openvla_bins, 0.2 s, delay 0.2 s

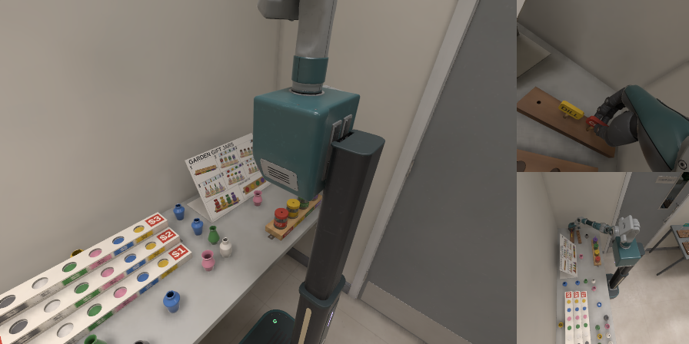R 159 -75 1472, -9 83 56, -72 -44 54, 2, tips 15 38 124, 24 55 125, 7 54 125, -10 40 61, -21 40 55. Base. Camera 780, 3 -85 -53

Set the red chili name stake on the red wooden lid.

126 111 110 128 131 130 0 128 128 128 128 128 128 128 128 128 128 128 127 128 128 127 128 128 128
